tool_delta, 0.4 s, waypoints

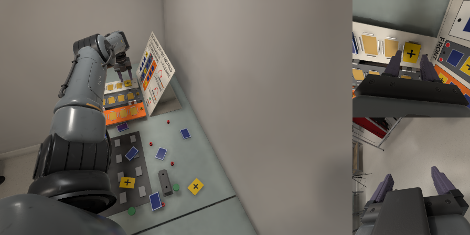R -465 513 -502, -68 59 -44, -13 49 86, 94. L -303 601 778, 0 100 0, 95 0 31, 46. Base. Head 72 52. Camera 1463, 0 78 62, 100 0 0

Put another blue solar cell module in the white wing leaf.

R500500500 L499500487500500500500 B500500500
